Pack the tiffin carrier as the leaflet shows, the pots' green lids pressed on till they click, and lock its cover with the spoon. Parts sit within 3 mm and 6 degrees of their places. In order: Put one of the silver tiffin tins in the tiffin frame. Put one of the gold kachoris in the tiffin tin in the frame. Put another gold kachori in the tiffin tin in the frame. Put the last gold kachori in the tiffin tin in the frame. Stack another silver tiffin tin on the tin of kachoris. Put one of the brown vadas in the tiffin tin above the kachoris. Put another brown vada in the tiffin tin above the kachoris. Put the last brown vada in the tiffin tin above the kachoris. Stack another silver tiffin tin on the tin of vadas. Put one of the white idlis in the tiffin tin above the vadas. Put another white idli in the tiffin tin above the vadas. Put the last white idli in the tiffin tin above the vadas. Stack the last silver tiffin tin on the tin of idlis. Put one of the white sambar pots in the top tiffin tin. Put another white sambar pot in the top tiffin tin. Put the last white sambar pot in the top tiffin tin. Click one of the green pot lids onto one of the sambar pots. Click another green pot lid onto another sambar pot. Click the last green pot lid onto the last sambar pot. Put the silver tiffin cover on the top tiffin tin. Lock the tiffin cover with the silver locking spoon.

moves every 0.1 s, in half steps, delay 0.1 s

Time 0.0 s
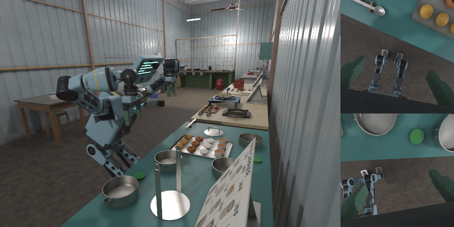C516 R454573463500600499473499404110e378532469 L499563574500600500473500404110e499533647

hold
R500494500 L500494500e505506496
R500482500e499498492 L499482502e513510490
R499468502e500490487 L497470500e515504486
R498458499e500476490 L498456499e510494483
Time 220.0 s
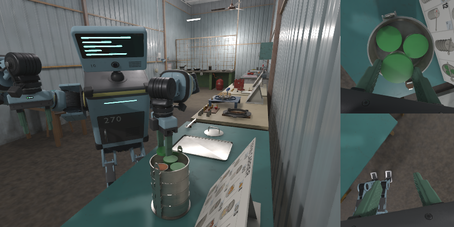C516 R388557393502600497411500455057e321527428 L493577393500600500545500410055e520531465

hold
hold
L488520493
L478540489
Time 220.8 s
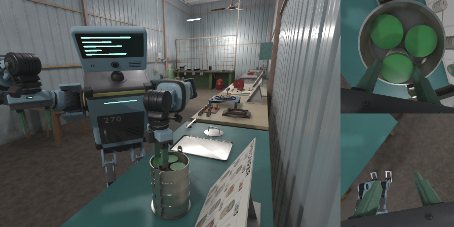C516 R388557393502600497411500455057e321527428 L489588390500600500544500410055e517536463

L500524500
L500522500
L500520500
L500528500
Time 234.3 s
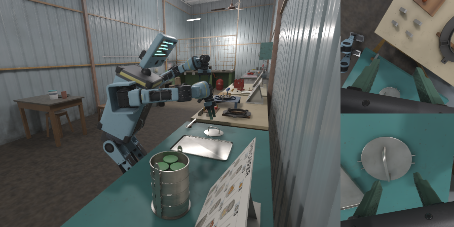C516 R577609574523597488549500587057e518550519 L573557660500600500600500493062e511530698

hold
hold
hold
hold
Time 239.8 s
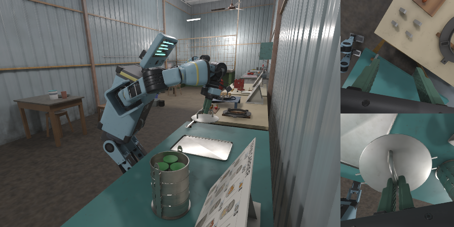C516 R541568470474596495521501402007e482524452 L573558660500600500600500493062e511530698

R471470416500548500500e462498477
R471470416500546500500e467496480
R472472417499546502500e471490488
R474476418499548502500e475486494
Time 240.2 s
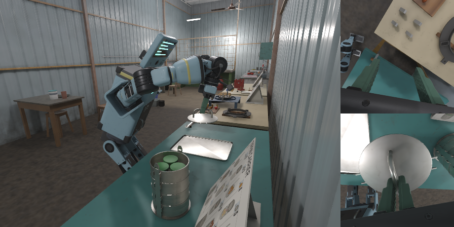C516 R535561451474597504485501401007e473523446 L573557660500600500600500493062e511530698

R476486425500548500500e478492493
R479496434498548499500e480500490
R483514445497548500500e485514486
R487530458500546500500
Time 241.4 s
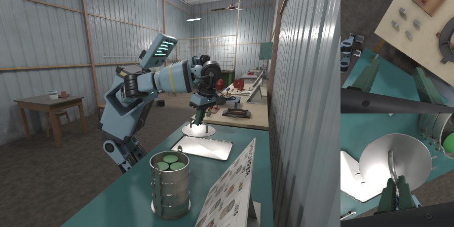C516 R527567427482596519426500433007e464527440 L573557660500600500600500493062e511530698

R452498444500488500500
R439498432500484500500
R433500425500484500500e463502490
R432500424500484500500e465496494
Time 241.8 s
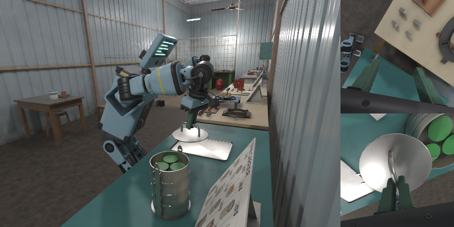C516 R515567414481596518433500426007e459529438 L573557660500600500600500493062e511530698

R433500425498484499500e473494492
R435504427498484499500e475500494
R447512438499486502500
R461520456499490502500
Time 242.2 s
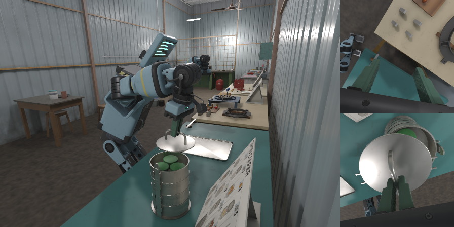C516 R501567398479597515442501419007e452529436 L573557660500600500600500493062e511530698

R481526476499494502500
R493528492e490526493
R500526500e492526494
R500522500e494520495
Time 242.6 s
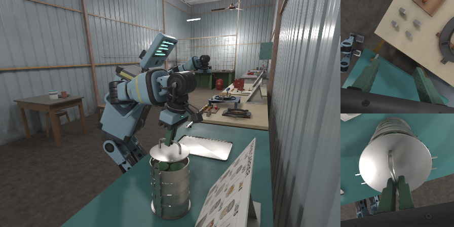C516 R496573394478596514445500416007e450533435 L573558660500600500600500493062e511530698

Re496508499
hold
hold
hold
R500508500
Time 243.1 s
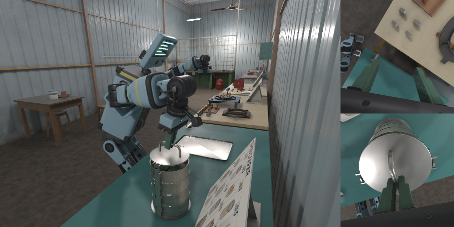C516 R496575394478596514445500417007e449535434 L573557660500600500600500493062e511530698

R500516500501500498500
R500520500
R502520501
R502518501
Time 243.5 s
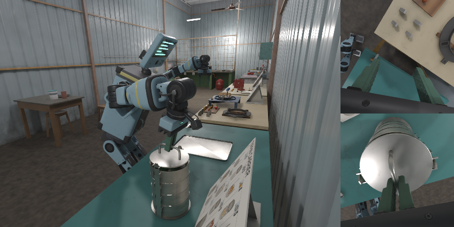C516 R496578394478596515445500417007e449537433 L573557660500600500600500493062e511530698

R502514501
R500508500
R500504500
hold
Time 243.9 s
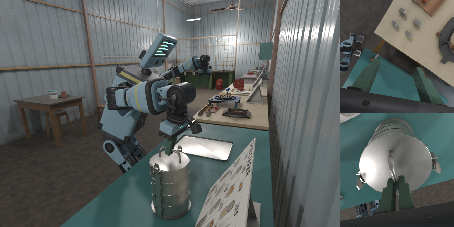C516 R496581394479597514445500417007e448538433 L573557660500600500600500493062e511530698

hold
R500504497500500500509
hold
R501504498
R503504500
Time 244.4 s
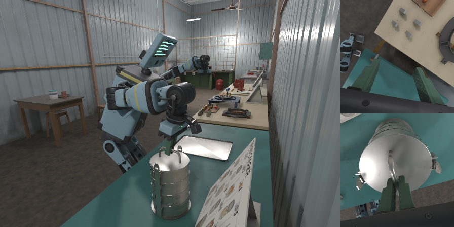C516 R496581394479597514445500417008e448538433 L573557660500600500600500493062e511530698

R504504501500500500509
R503504502
R499502502
R497502500
R498502499
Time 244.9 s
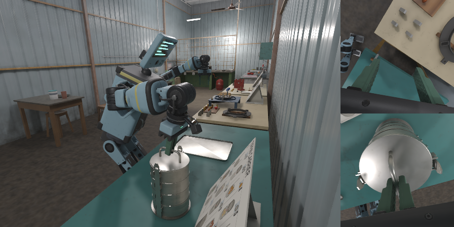C516 R496581394479597514445500417008e447538433 L573557660500600500600500493062e511530698

hold
hold
R500502497500500500540
R500502497500500500540
R500502500500500500535
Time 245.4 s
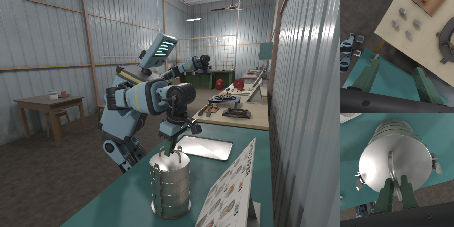C516 R496582394479597515445501417022e447538433 L573557660500600500600500493062e511530698

hold
hold
hold
R500486500 L502500511
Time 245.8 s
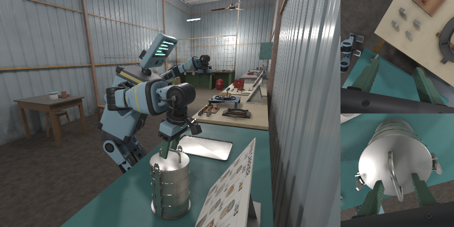C516 R496582394479597514445500417050e447538433 L573557660500600500600500493062e511530698

R500460500 L505500534
R502446511498496499500 L509500559
R504448528497492498500e485474504 L511500578
R507470550497488498500e467484500 L510500577
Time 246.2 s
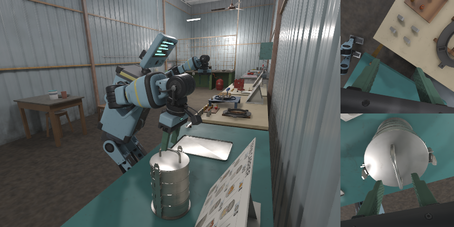C516 R497573396480597513446500416050e448536433 L575557669500600500600500493062e510531699

R512496574496482495500 L507500558
R513518590496476492500 L506500535
R516528599496474489500e461548488 L504498515
R518530603498474489500e472548491
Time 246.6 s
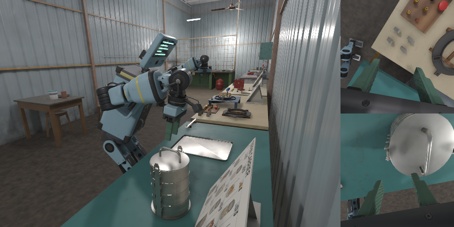C516 R500573412483598507460499408050e439537432 L576557680500600500600500493062e508532701

R517530605498474489500e483538492 L500500500
R517530605498474489500
R517532605500474487500
R518532606500474487500
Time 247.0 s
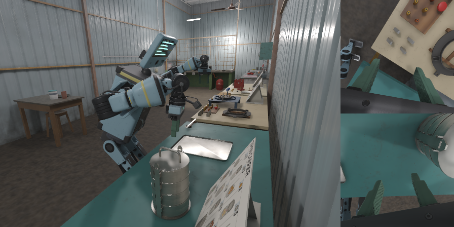C516 R504580435491600501479499402050e435545431 L576557681500600500600500493062e508532701

R517530608501474488500
R517530608501474488500
R518530606501474488500
R520530607501472488500
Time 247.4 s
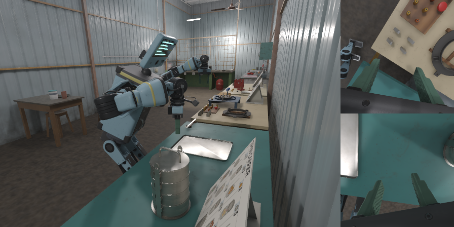C516 R508586458500600499498499400050e437545431 L576557681500600500600500493062e508532701

R520532607504472488500e542480507
R518532606504474488500e548478509
R519530609504474488500e559478511
R519530609504474488500e568480516
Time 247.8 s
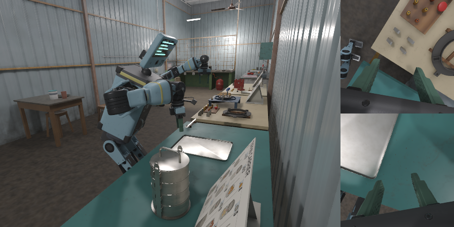C516 R512593482509600501519499402050e446541432 L576557680500600500600500493062e508532701

R520528607504474488500e574480521
R519530609506472489500e581480528
R519530609507472488500e585484536
R520530610507472488500e589490541
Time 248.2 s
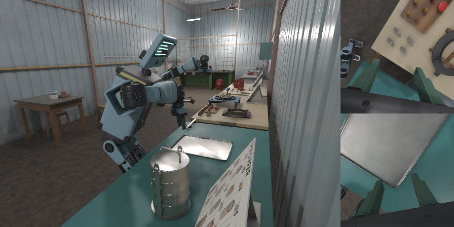C516 R516599505516598506538499408050e462537437 L576557680500600500600500493062e508533701

R519530612507474490500e593492549
R517530610507474490500
R519528612508472489500
R519530612510472490500
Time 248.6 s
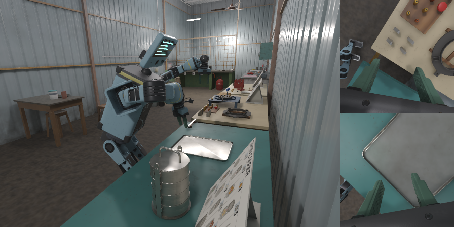C516 R520605529522597514556499417050e482535448 L576557681500600500600500493062e508532701

R519528612510474490500e578516576
R518528613510472490500e571516575
R518528613510472490500e566528579
R518528613512474491500e559534579
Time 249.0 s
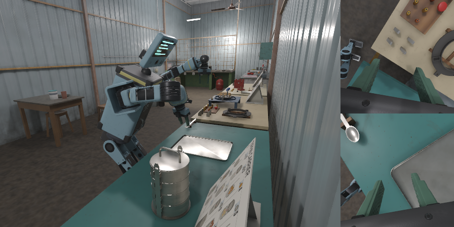C516 R524611553525594525572499430050e500538464 L576557681501600500600499493062e508532701

R516532612510474493500e552536581
R519524614512472491500e543532582
R516528612512472494500e537538580
R513526600511476496500e529536569
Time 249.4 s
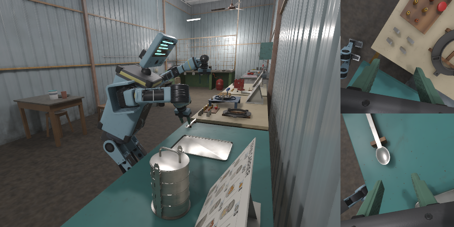C516 R527617577524590536584499446050e511545481 L576557680500600500600500493062e508532701

R511518576509482494500e519528552
R507510548508490496500e509518534
R502506521e504510515
Re500502503
